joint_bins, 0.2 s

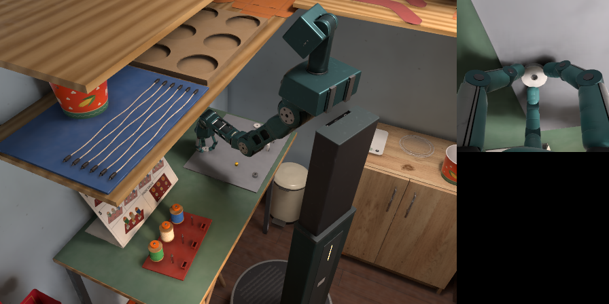R joints -2 30 64 -17 -57 -153, 613 -9 903, 1 0 -100, -94 35 -1, 30, tips 0 -21 153, 21 12 152, -20 12 152. Torso joints 793. Base. Camera -610 916 2223, 56 -50 -66, -66 -75 1

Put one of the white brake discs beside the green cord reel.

122 118 155 127 110 129 26 128 128 128 128 128 128 128 128 128 128 128 128 128
